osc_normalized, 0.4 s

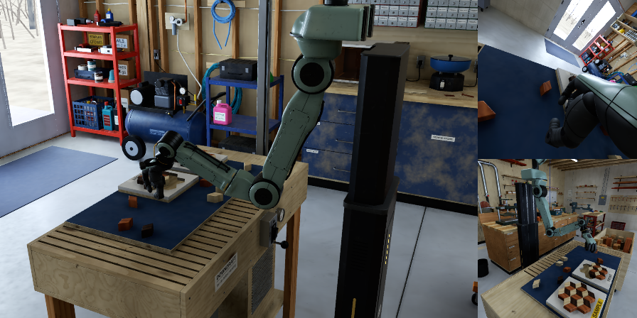R 631 32 80, 1 -2 -100, 84 -54 2, 22, tips 22 28 129, 22 84 131, 8 52 89, -14 48 80. Base. Camera -304 1361 827, 39 -85 -36, -91 -41 0

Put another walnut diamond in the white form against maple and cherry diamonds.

[-0.286, 0.633, -0.014, 0.024, -0.002, -0.027, 0.63, 0.000, 0.000, 0.000, 0.000, 0.000, 0.000, 0.000, 0.000, 0.000, 0.000, 0.000, 0.000, 0.000, 0.000, 0.000]
